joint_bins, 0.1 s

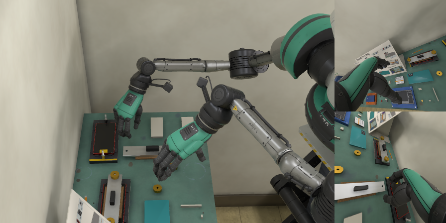R joints 19 45 0 81 68 -71 -45, 513 -415 88, 1 -1 -100, 81 59 0, 31, tips 15 23 125, 24 69 125, 6 70 125, -10 40 66, -21 39 60. L joints 103 21 -90 101 64 -86 81, 490 -36 314, 0 0 -100, -100 0 0, 96, tips 15 12 123, 21 -106 124, 4 -106 125, -13 -107 122, -28 -104 102. Torso joints 319. Base. Camera 788 680 1183, -26 -70 -67, -94 34 1

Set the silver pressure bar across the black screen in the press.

126 129 127 130 140 116 105 74 128 128 129 128 129 129 128 129 129 128 128 128 128 128 128 128 128 128 128 128 128 128 255 128 128 128 128 128 128 128 128 128 128 128 128 128 128 128 128 128 128 128
